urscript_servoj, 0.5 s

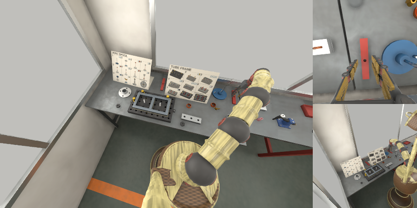R joints 40 67 9 36 0 68 -26, 669 -544 50, 0 0 -100, 25 97 0, 48. Torso joints 237. Base. Camera 46 189 892, 49 4 -87, 7 -100 0
servoj([0.7065, 1.1740, 0.1535, 0.6241, 0.0010, 1.1854, -0.4557])
rq_move(163)
set_torso([0.237])
set_base([0.000, 0.000, 0.0000])

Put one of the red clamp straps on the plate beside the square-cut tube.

servoj([0.7058, 1.1896, 0.1506, 0.6144, 0.0012, 1.1830, -0.4550])
set_base([0.000, 0.000, 0.0001])
